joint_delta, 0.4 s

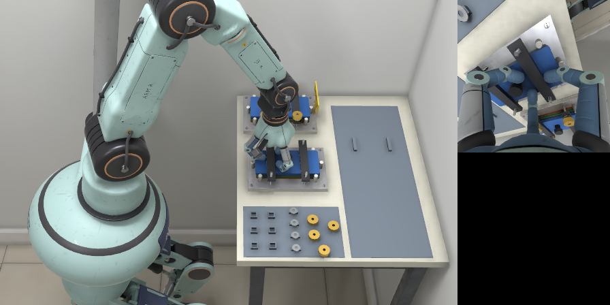R joints -19 9 132 -9 28 -93, 310 113 42, 2 0 -100, -49 87 -1, 33, tips 0 -25 131, 23 13 132, -20 9 131. Torso joints 192. Base. Camera 194 -843 1209, 0 64 -77, 100 -1 -1

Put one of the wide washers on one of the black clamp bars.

R500494500501506498502t500500501i500500500m497504502 B500500500
